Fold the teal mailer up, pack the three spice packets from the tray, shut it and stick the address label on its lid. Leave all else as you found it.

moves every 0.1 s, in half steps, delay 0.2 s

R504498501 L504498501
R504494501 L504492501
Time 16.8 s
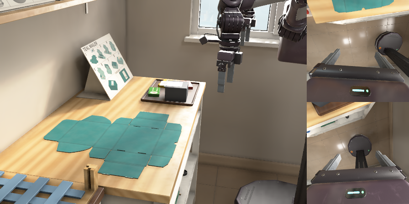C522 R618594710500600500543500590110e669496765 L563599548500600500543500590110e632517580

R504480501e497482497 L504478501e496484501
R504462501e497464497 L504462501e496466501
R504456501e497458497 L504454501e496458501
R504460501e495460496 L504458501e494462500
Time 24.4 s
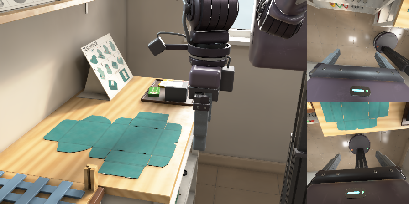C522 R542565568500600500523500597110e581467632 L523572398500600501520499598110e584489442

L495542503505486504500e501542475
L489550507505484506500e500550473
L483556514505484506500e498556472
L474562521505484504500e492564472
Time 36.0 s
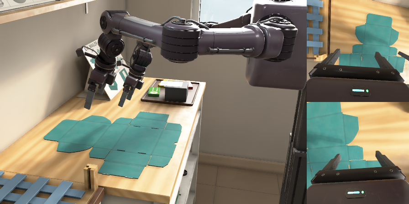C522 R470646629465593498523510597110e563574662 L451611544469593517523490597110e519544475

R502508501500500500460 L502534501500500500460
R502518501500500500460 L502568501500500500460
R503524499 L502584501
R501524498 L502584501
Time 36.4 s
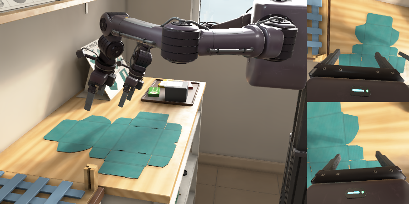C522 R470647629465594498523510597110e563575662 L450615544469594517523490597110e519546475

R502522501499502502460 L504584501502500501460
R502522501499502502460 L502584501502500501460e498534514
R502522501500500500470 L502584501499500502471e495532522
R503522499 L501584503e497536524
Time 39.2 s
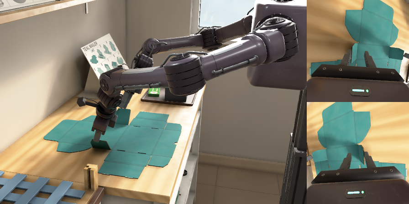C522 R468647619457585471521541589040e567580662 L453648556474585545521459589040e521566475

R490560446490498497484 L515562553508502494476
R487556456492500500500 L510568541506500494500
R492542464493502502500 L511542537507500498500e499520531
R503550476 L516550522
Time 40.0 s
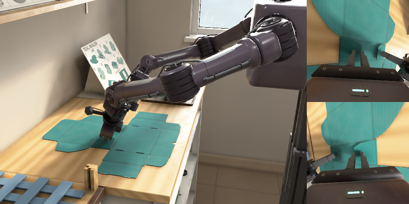C522 R463662602456582464521549585015e563588652 L456662573477582552520451585014e520575486

R509446511510498495500e489470515 L505446485489500501500
R518424529511498491500e492458525 L504424466488502498500
R535424542511496487525e494456525 L512424447485504493526
R547440559511496485500 L514440429484504491500
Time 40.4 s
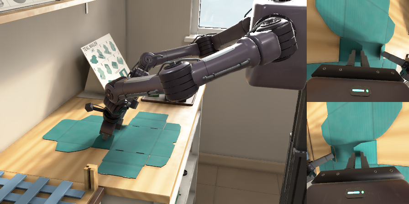C522 R464655604458585468521544587015e563583656 L456655570477585548520456588014e519569481

R554462567509496484500 L518462417485504489500
R567484559509496484500 L532486418483504488500
R580502544510496482500 L553502426483504488500e510480469
R592514521510496482500 L572512443484504491500e512488470
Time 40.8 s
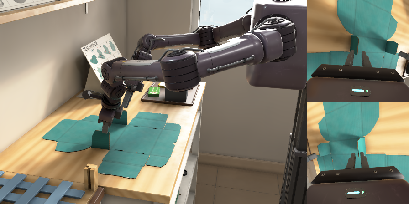C522 R475644617469591473523534591018e566577664 L460644554484591538520465592037e521562473

R597520499511498485500e524494522 L587520458484504491500e513498473
R597524491511496487500e520486523 L591524464484504491500e513504479
R595524490509496486500e514480521 L590526466484504491500e514504483
R595526490507496483500e511478518 L590526466484504491500e511504485
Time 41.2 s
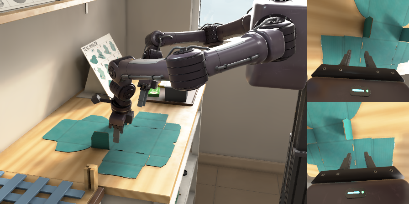C522 R495648620480596481524524594040e573576670 L476648542492596527521476595040e525560465

R595524490509496484500e508482513 L590524467486502491500e511506485
R595524490509496484500e507486511 L590526467487502489500e511508487
R589522490509498486500e504488508 L583522469486504491500e509508492
R556514495e501494503 L552514481491502495500e503504497
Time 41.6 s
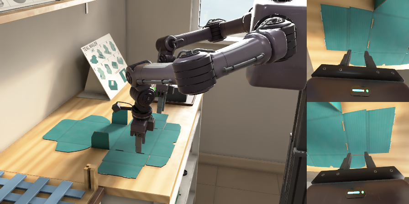C522 R516654618492599487523515596040e576571674 L496654535499599516522485596040e528561461

R520504498 L519504493
hold
hold
hold
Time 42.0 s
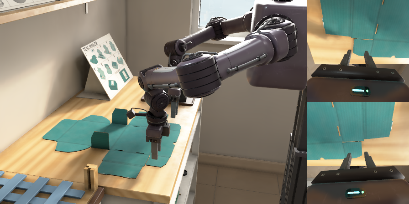C522 R525656617497599490523511597040e577570675 L505656532502599511522489597040e529562460

hold
R499498497 L496498499500502500500
R494502498 L491502501
R495528496 L494530505
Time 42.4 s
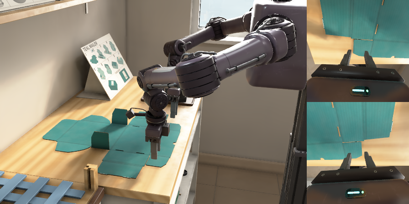C522 R525656617497599490523511597040e577570675 L505656532502599510523489597040e528562460

R498554493501500498500 L500554506
R500548494 L503546505
R500524494 L503524503
R502508492 L506508508
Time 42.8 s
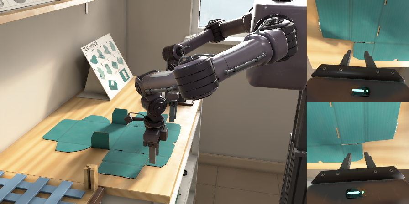C522 R524664616498599490524510597040e575574672 L503664533503599510523489597040e527566463

R502500488 L507500513
R501494490 L505494510
R499486491497500501500 L504488508503502499500
R497476489491500503500 L503476509509502497500
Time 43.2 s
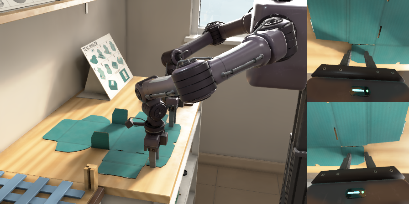C522 R524666615498600491524509597041e574575671 L504666534502600510523490597041e527567464

R498468487482500505500 L505468512518500497500
R499462483475500507500 L505462516525500495500
R498460479472500508500 L508458521529500494500
R496458472470500507500 L510458528530500493500
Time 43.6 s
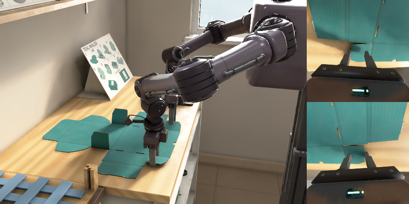C522 R523661614496599483524517596042e579573675 L504661534504599517523483596042e530565459

R494460467470500507500 L510462535530502493500
R490470457475498507500 L513470544525502493500
R488480450482498505489 L515478551518500495488e497500503
R487496441484500503500 L517496558514500496500e486506517
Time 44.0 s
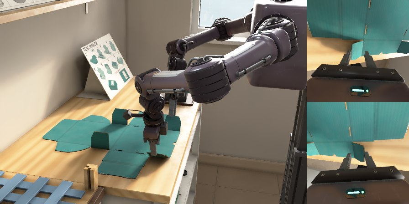C522 R522652610491593465523536591041e585571679 L505652538508593535522464591042e534563453

R488514439489500503479e476518482 L517516560512502495479
R488536439489500501500e475522480 L517538560512502495500
R488554446490500499486e482534478 L514552548510500495494
R488554452491500501500e488536477 L509544545509500499500
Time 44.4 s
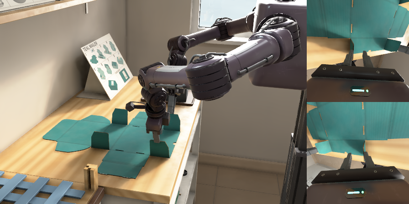C522 R520647599488590458521544587019e580573676 L508648550510590543522456587019e531564458

R495540463492500504500 L512542535506500500500
R501548475 L514550523
R504548487 L511548512
R500526494 L505526506
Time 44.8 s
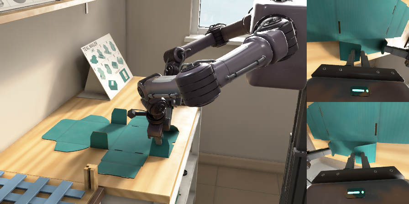C522 R517659589488587452521549585016e577580671 L510659560512587548521451585015e529571463

R501504498502500501500 L504506501499500502500
R503478505506500500500 L502478494495500503500
R505450512509498499500 L498448485491502501500
R506450514510486501500 L494438471492514506500
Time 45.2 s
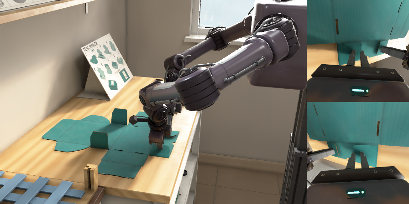C522 R517662588489588454521547586015e577581670 L510662560511588546521452585014e528571464

R508472513511474506500 L494446460494528511540
R507484513510468507500 L489454455498534512540
R505486512510466507500 L483456459498536512540
R504486514510468507500e480476498 L477458474498536512540
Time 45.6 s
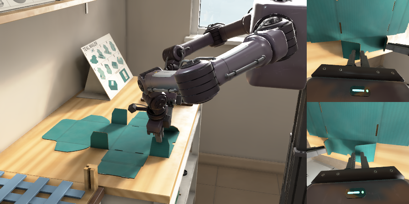C522 R518654592492591460508541591015e574576671 L508650553512591540536458583015e529564459

R504486514510468509500 L469462490496534511540e479470521
R506486514510468509500 L469474518496534511540
R506486514510468507500 L472486542498536514540
R505488516510468507500 L477498554498536514528
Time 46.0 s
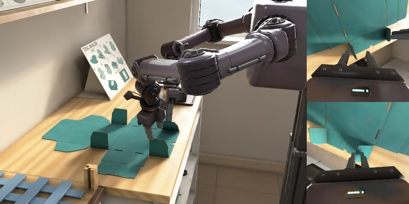C522 R519651594495594465482533593015e571571671 L502642548514593535561464571065e526558462

R504488514510468507500 L478500558496534511500
R507486513512468508500 L479500560496534511500
R507484513512468510540 L477498560498534514500
R505486510510468509540 L478500558498534514500
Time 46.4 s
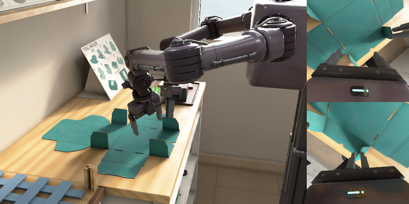C522 R519649598498596472458524587015e569568670 L496641561514594530581472552100e518556478

R507486511510468507540 L478500558498534514500
R505484510510468507540 L478502556498534512500
R506482508510468507540e485470495 L479506552498534512500
R505484506510468507540e483462495 L484514545498534514500
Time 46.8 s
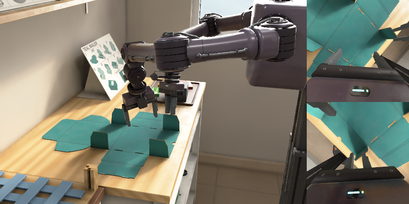C522 R520646600497598479438515577031e568565670 L491641572512596525593480531100e514555490

R505486506510468507528e485472493 L487526536498534514500
R507490504510468507500e487472494 L492538527500534513500
R506494502510468507500e484468491 L497546518500534513500
R506498500510468509500 L498554512498534514500
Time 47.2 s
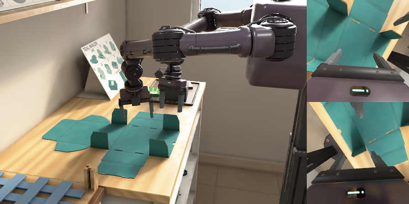C522 R521643602496599485420506560088e566559670 L487645583509597520599489505100e513554506

R507504498510468509500 L500554506498532512500
R504508499510468507500 L501534503500520508500
R505512497510470507500
R505508497506482506500
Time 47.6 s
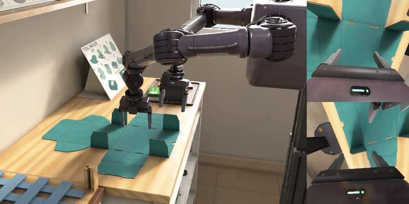C522 R522643602492599492406495535088e563554668 L486658586505598517597499477100e514558514

hold
R503498499
hold
hold
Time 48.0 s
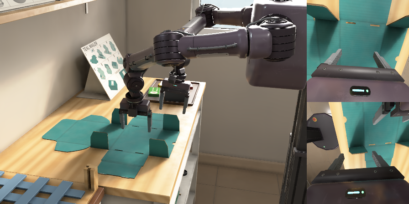C522 R522644602489599495403491524088e563554668 L486658586504598517597500476100e514558514

hold
R501500498 L501500496
hold
L501498496
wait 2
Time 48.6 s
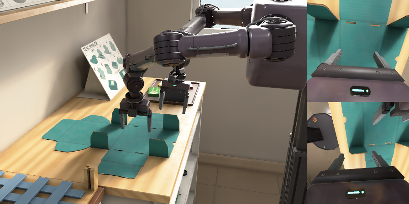C522 R522644602490599495403491524088e562554668 L485659586504598517597500476100e514558514

hold
R499532496 L501520498e503506516
R495564494 L499538497500502500500
R494558498e488522484 L499534497
R494532500e493512489 L501522498
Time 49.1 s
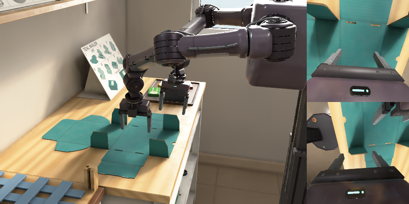C522 R522650602490599495403491524088e561558666 L485662586504598517597500476100e515560516

R492512500e495506494 L503514499
R494502500 L503512497
R489492501
R484486503 L503514497
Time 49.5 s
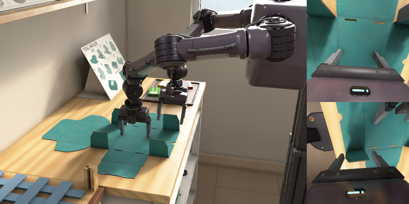C522 R520656602490599495403491524088e560559665 L485666586504598517597500476100e515562517

R482482505
R480482504
R480484504
R477482505
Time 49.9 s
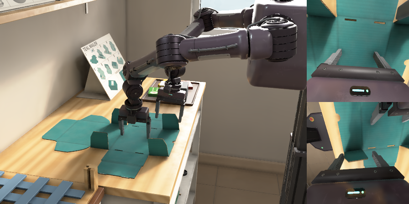C522 R518654603490599495403492524088e560558665 L485666586504598517597500476100e515562518

R473482506500502500500
R471484506501502498500
R468486507501500498500
R466486508498500499500
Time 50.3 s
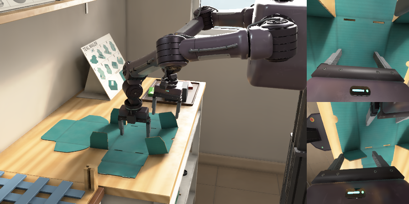C522 R514650604492600494403494525089e558556663 L484666586504598517597500476099e515562518

R459488510500500500500
R455490511500502500500
R452494512500502500500
R452500512500500500500
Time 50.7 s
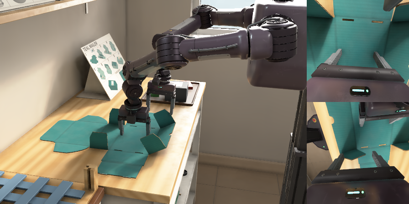C522 R507647605496600494403497524089e556554661 L484666586504598517597500476099e515562518

R452508512500500500500
R452516512500500500500
R456522513
R463526511501500503500 L508510496
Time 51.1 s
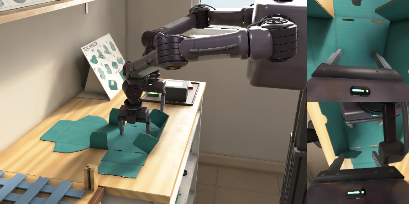C522 R497646608499600493403501525088e552554655 L484666586504598517597500476099e515562518

R481520507 L508490496
R497514503 L506464495500502500508
L503426497
L508406496498500499500
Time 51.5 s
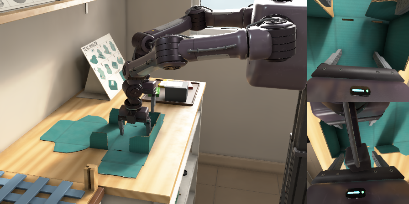C522 R489648609500600492403502525087e549555651 L485664586505598517597499476100e515560516

L518408491496500501500
L532428485
L546478479e497484470
L553532477498500499500
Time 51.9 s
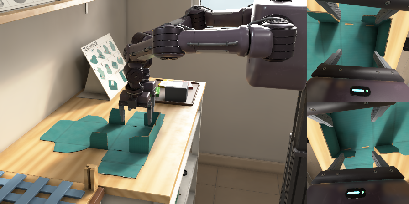C522 R490648609499600492403501525087e550555652 L487645585504599516597500476100e513550509

L534572486496500499500
L512588495
L502576501494500500500
L500554500492500500500
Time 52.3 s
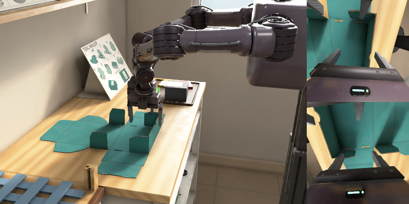C522 R490648609499600493403501525087e550555652 L495654581504599514597499476107e513556508

L500534500
L503522499498500499500
L501514498
R504506499 L501516498
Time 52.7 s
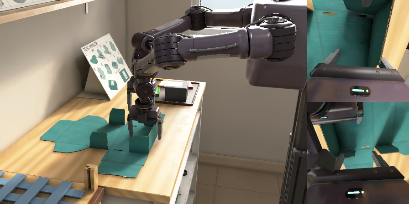C522 R489648610499600492403501525087e550555652 L495665581505599510597498476107e514561513

R486490504503500509500 L501516498
R461474511505500516500 L501514498499500496500
R434476517503500516500
R418494520503500516500e479496466 L501514498
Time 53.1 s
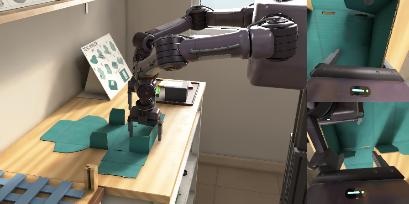C522 R489647610497600494403498525088e550554652 L495666581503599510597500476107e515561513

R411512522504500514500e476506450
R418520520504500514500e475514446 Le502504513
R450514512
hold
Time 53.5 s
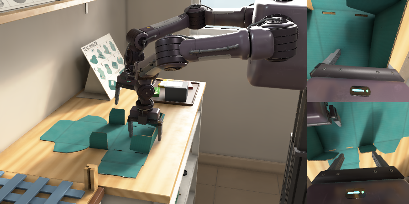C522 R470646615484599497404486525088e545554643 L495666581502599510597500476107e514561513

hold
hold
hold
hold
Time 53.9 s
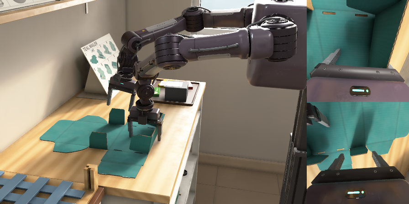C522 R466647616482598497405483525088e544555641 L495666581502599510597500476107e514560513

R500502500
hold
R500502500
hold
hold
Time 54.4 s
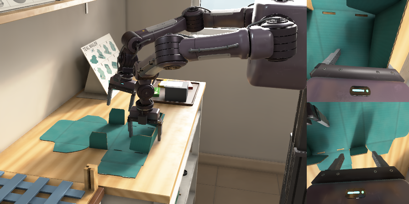C522 R465647616482598497405483525088e544555641 L495666581502599510597500476107e514560513

hold
R491500501500496500500
R481506500500492500500
R488534498
R499562497
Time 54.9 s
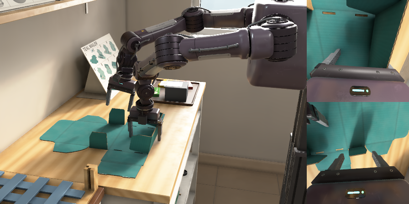C522 R463648616482598497404483522088e543555638 L495666581502599510597500476107e514560513

R504556499
R508534500
R511514499
R516502497
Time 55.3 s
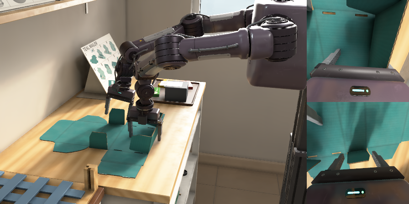C522 R463659616482598497404483521088e543562635 L495666581502599510597500476107e514560513

R518490495
R520484496
R525482495499500497500
R527480494497498495500
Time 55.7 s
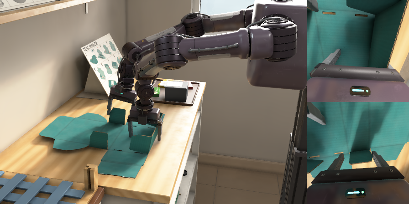C522 R466657615481598497404482521088e545560640 L495666581502599510597500476107e514560513

R532478493497498489500
R534476492497500484500
R537476491496500480500
R541478490495500475500
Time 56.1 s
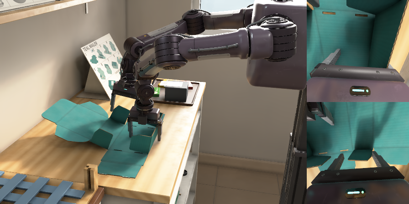C522 R471652614486599495403487521089e545557643 L495666582502599510597500476107e514560513

R545480489495500475500
R549484490496500480500
R551492491497498484500
R549498490e503486516
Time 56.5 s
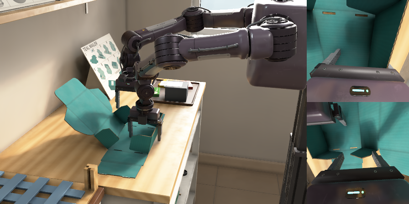C522 R479646612500600492402502522088e545554642 L495666582502599510597500476107e514560513

R552506489498500493500e508482521
R552512489
R549516490
R542520492501500496460
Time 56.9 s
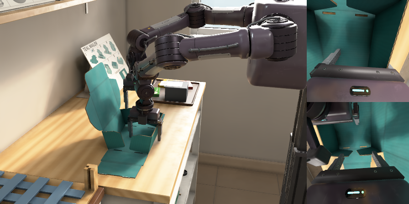C522 R488646610503600491402505521088e547552647 L495666581502599510597500476107e514560514

R520516496503500499460
R502518501506500502460
R492522504507500504500
R488518505506500508472 L503510497
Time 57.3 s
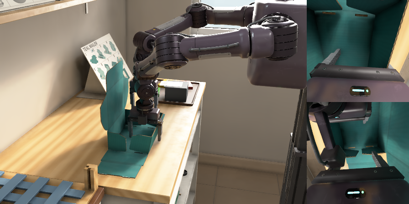C522 R493648609503600493402504521074e549552650 L495666582502599510597500476107e514560514

L505490497
R508514500 L503462497
L498426499503498497500
L493406496504496499460
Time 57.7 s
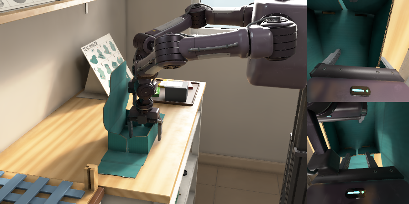C522 R490649610498600496402499522047e549552651 L495662581504599510597498476107e514558513

L488412486504490501460
L486428472504484501460
L486454458501476498500
Re494508492 L487476448499468497460e502488459
